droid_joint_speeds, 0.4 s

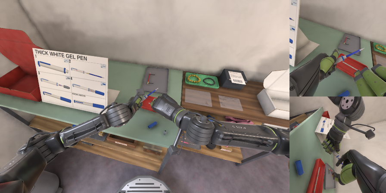R joints 51 50 -79 139 -4 -57 30, 425 -65 134, 71 -1 -70, 38 85 37, 11, tips 15 28 124, 15 65 125, 6 43 74, -9 40 66, -21 39 60. L joints 38 28 -62 122 13 -81 114, 449 -4 77, 18 -64 -75, -89 -43 16, 0, tips 54 -100 78, 23 -46 56, 6 -44 53, -12 -42 46, -29 -42 45. Torso joints 404. Base. Head 0 49. Camera 100 -1 570, 66 0 -75, 0 -100 0

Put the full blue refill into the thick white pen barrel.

[0.50, 0.27, -0.25, -0.11, 1.19, 0.58, -0.62, 0.88, 0.000, 0.000, 0.000, 0.000, 0.000, 0.000, 0.000, 0.000, 0.000, 0.000, 0.000, 0.000, 0.000, 0.000, 0.000, 0.00, 0.00, 0.00, 0.00, 0.00, 0.00, 0.00, 1.00, 0.000, 0.000, 0.000, 0.000, 0.000, 0.000, 0.000, 0.000, 0.000, 0.000, 0.000, 0.000, 0.000, 0.000, 0.000, 0.000, 0.000, 0.000, 0.000, 0.00, 0.00]
